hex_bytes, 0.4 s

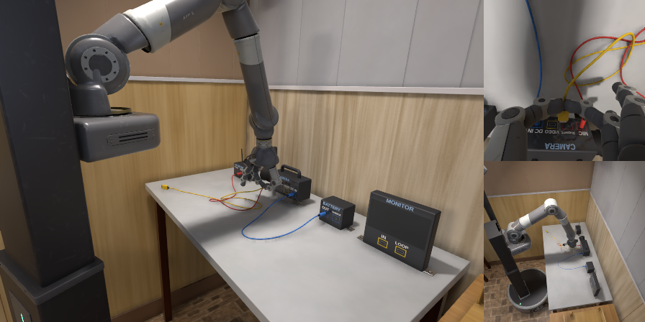R 96 377 960, 7 99 14, -65 -6 75, 0, tips 0 -12 158, 30 95 176, 0 9 160, -30 95 177. Base. Camera 462, 0 27 96, 100 -2 0

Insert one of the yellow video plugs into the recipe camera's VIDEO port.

69A73E98A82C8008C5FFF800800800800800800800800800800800800800800800
